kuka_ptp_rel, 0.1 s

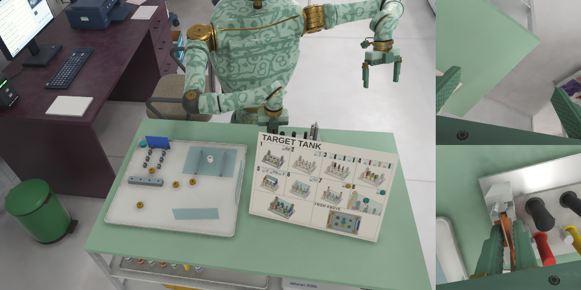R joints 83 21 -80 103 117 -120 135, 441 -47 80, 0 0 -100, 24 97 0, 13. L joints 135 85 -110 127 119 -102 74, 428 378 231, 38 0 -92, 0 100 0, 110. Torso joints 306. Base. Camera 1342 -380 1056, -68 9 -73, 21 97 -8

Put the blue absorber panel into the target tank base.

R: PTP_REL {A1 0.58, A2 -0.02, A3 -0.03, A4 0.01, A5 0.65, A6 -0.13, A7 0.18}
